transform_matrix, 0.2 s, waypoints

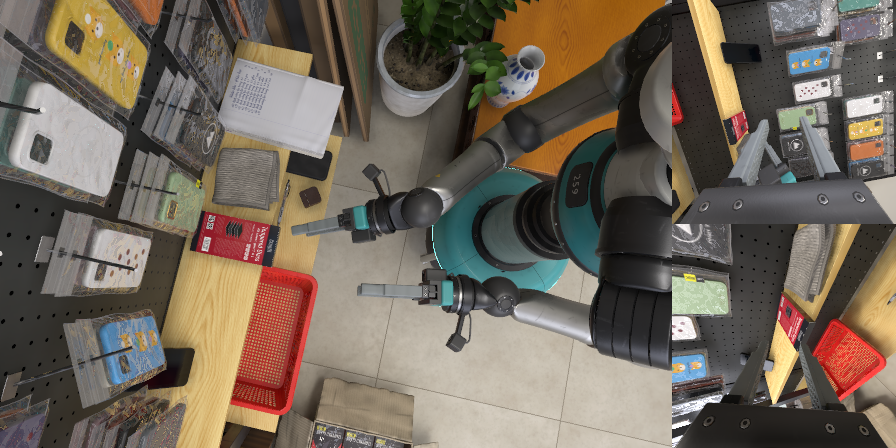R 477 132 97, 85 32 -41, -39 -14 -91, 45. L 345 217 186, 98 17 6, -5 -9 100, 45. Camera 391 213 1002, 3 -12 -99, -98 -22 -1
right matrix: 0.349 -0.388 0.853 0.477 -0.937 -0.142 0.319 0.132 -0.003 -0.911 -0.413 0.097; gripper: 0.045
left matrix: -0.173 -0.049 0.984 0.345 0.982 -0.086 0.169 0.217 0.076 0.995 0.063 0.186; gripper: 0.045

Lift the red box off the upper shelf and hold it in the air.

right matrix: 0.350 -0.388 0.853 0.477 -0.937 -0.143 0.319 0.132 -0.002 -0.911 -0.413 0.094
left matrix: -0.173 -0.049 0.984 0.345 0.982 -0.086 0.168 0.217 0.076 0.995 0.063 0.183
